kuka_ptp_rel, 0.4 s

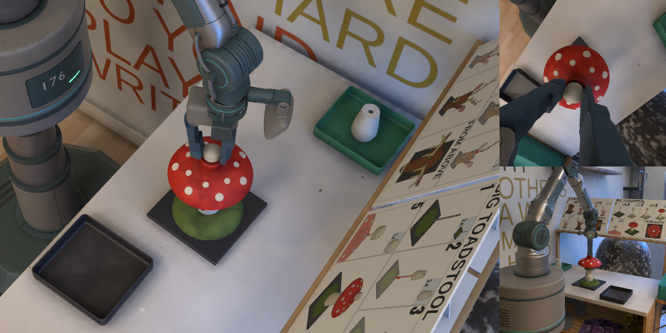R joints -2 34 105 0 41 60, 568 19 214, 0 0 -100, 84 54 0, 30. Torso joints 318. Camera 997 -574 1317, -29 46 -84, 77 63 8

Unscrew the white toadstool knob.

PTP_REL {A1 -0.60, A2 -1.18, A3 2.24, A4 0.18, A5 -1.16, A6 -51.07}
GRIP(19.5)
